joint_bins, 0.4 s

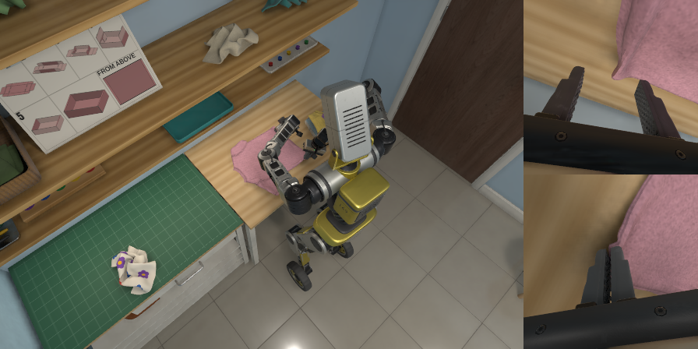R joints 91 39 -132 123 -136 43 -33, 348 -110 798, 23 26 -94, 62 71 34, 4. L joints 67 -8 -90 56 -143 62 -97, 572 -105 832, 57 -10 -82, -7 98 -17, 55. Torso joints 421. Base. Camera -327 630 2303, 42 -28 -86, -59 -81 -3

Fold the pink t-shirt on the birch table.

128 128 128 128 128 128 128 11 128 128 128 130 128 129 129 128 128 128 128 128
